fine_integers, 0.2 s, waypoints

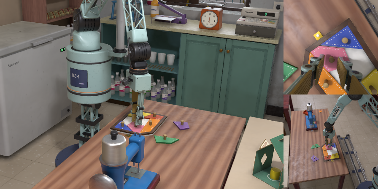R 519 559 59, 0 0 -100, -69 -73 0, 36. Camera 2112 1201 851, -87 -34 -36, -38 93 4
51880,55896,5880,-29155,11595,-11,3641

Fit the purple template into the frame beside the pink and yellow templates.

49755,58710,7973,-29216,11464,-7,3637
